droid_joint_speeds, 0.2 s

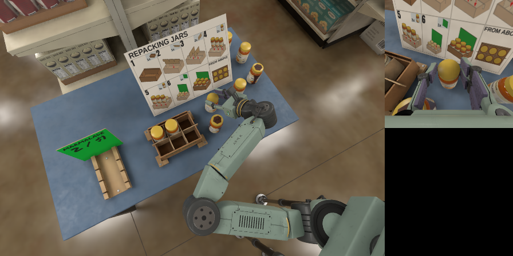R joints -41 100 79 131 129 88 -87, 741 -167 104, 81 -5 -59, -7 -100 0, 50. Torso joints 592. Base. Camera 563 184 823, 21 -25 -94, -76 -65 0

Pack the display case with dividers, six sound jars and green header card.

[0.00, 0.05, -0.11, -0.03, -0.11, 0.03, 0.05, 0.67, 0.000, 0.000, 0.000, 0.00]
